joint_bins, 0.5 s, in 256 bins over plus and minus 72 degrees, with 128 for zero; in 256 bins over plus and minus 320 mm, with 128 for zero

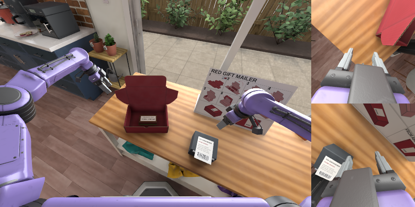R joints 127 87 50 124 -66 -96 40, 426 -359 132, 14 1 -99, 43 -90 5, 70. L joints 107 34 54 50 -12 -93 -45, 650 288 171, 0 -38 -92, -97 -21 8, 60. Torso joints 734. Base. Head 0 50. Camera 127 0 646, 64 0 -77, 0 -100 0

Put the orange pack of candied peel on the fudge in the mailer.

129 165 141 117 115 119 132 190 128 128 128 128 128 128 128 163 128 128 128 128 128 128
